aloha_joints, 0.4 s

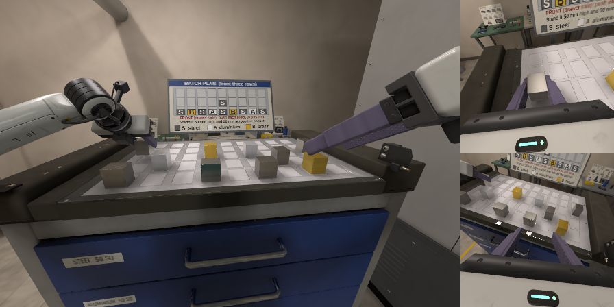R joints 105 53 -43 124 -92 98 49, 438 -173 373, 76 31 -57, 38 -93 0, 82. L joints 108 47 -82 87 -120 75 49, 690 316 299, 81 12 -57, 15 -99 0, 42. Torso joints 386. Base. Head 2 19. Camera 164 3 448, 94 3 -33, 3 -100 0
[1.888, 0.828, -1.431, 1.515, -2.088, 1.301, 0.848, 0.33, 1.825, 0.920, -0.752, 2.156, -1.612, 1.713, 0.848, 0.64, 0.386, 0.000, 0.000, 0.000, 0.028, 0.331]

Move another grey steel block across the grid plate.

[1.913, 0.812, -1.418, 1.493, -2.073, 1.325, 0.829, 0.25, 1.824, 0.925, -0.749, 2.160, -1.608, 1.713, 0.849, 0.64, 0.387, 0.000, 0.000, 0.000, 0.026, 0.332]
